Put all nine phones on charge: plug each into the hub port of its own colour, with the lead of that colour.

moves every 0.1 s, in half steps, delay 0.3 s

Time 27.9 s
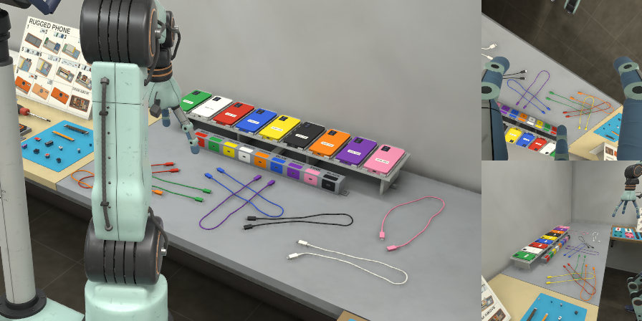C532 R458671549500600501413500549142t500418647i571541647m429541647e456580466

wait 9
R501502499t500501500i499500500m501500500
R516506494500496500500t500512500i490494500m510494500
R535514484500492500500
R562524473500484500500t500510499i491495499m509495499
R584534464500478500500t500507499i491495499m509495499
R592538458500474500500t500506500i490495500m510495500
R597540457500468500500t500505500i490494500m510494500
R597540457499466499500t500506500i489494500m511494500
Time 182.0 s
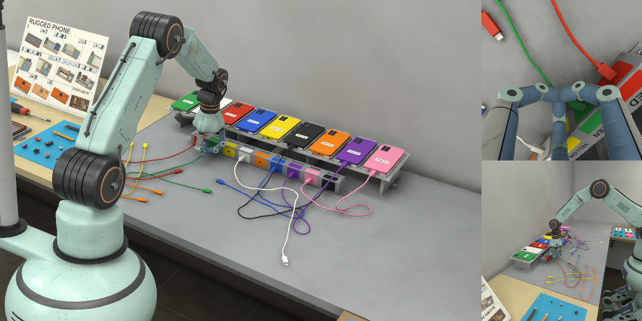C532 R475750665492600502549502587000t500492633i507500633m493499633e452632603

R511498515
hold
hold
R504500504
R499500496i481493483m519493483
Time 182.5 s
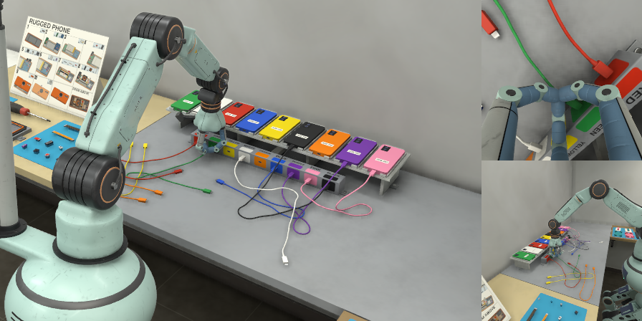C532 R476749666492600502549502587000t500491633i507499633m493498633e452633603

R497500494t500511493i486496488m514496488
Rt500501497i497502495m503502495
Rt500495500i505506499m495506499
Rt500493501i506507500m494507500
hold
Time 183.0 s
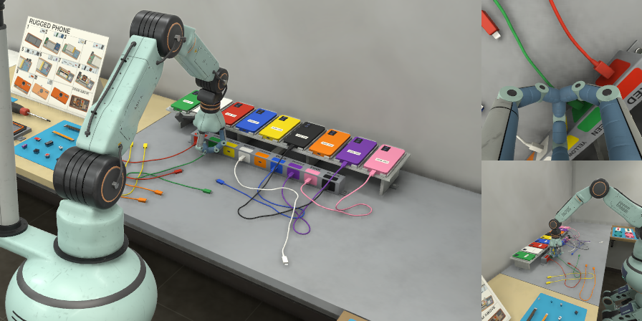C532 R476749666492600503549501587000t500492632i507500633m493500633e452632602

hold
hold
hold
hold
R500492500
R499486499
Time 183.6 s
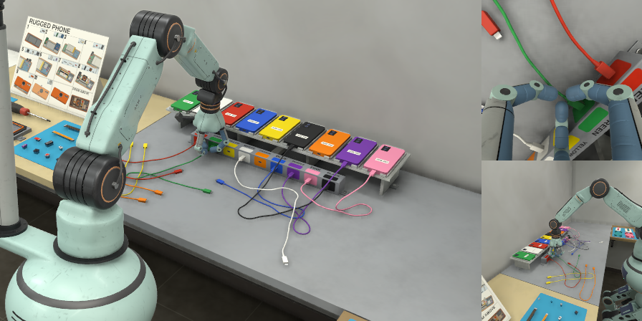C532 R475749665492600503549501587013t500485633i513507633m487507633e451632602

R492480491500504500500
R484478480497510500500
R468474462497520497500
R450476443496530496500t500499500i501500500m499501500
R439484434496536496500
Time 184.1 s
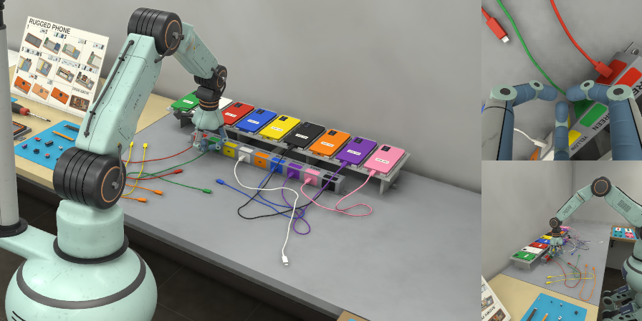C532 R474746664492600503551501586014t500485633i513508633m487507633e451630601

R439494434496540496500
R442498437495542494500
R446500444496540496500
R459500459497530497500
R477500475497518497500
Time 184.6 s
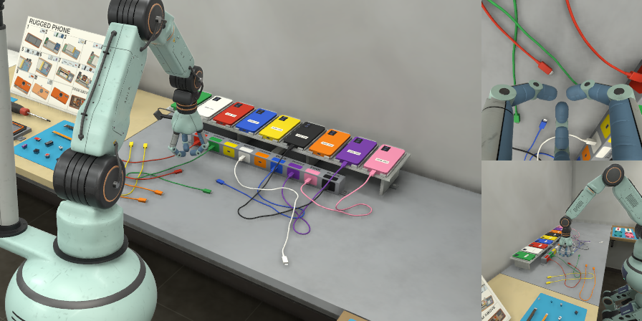C532 R460742648497600502576501565016t500484633i514508633m486508633e442617591

R491500490
R497500497499502501500
hold
hold
R494524505500504500500
